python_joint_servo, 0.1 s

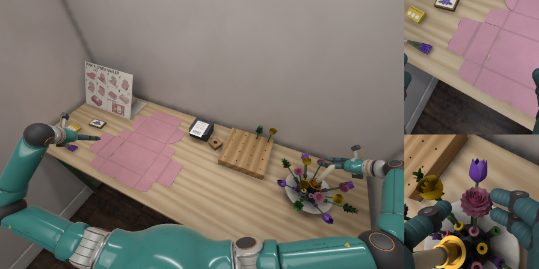R joints 66 118 -58 62 163 -74 34, 482 -612 183, 54 45 -72, 37 -89 -27, 40, tips 0 -30 145, 12 27 146, -12 27 146. L joints 36 97 41 114 -99 107 -63, 457 465 301, 60 23 -77, 7 -97 -23, 126, tips 0 75 145, 12 -74 147, -12 -74 147. Torso joints 370. Base. Camera 6 -117 898, 64 7 -76, 9 -100 -2
right.servo_j([1.156, 2.064, -1.018, 1.091, 2.844, -1.294, 0.591])
right.gripper.move(0.040)
right.move_thumb(0.000, -0.030, 0.145)
right.move_index(0.012, 0.027, 0.146)
right.move_middle(-0.012, 0.027, 0.146)
left.servo_j([0.630, 1.686, 0.708, 1.997, -1.732, 1.874, -1.096])
left.gripper.move(0.126)
left.move_thumb(0.000, 0.075, 0.145)
left.move_index(0.012, -0.074, 0.147)
left.move_middle(-0.012, -0.074, 0.147)
torso.move(0.370)
base.move(0.000, 0.000, 0.000)

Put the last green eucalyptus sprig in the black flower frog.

right.servo_j([1.191, 2.087, -1.004, 1.021, 2.805, -1.395, 0.605])
right.gripper.move(0.047)
right.move_thumb(0.000, -0.032, 0.145)
right.move_index(0.012, 0.032, 0.146)
right.move_middle(-0.012, 0.032, 0.146)
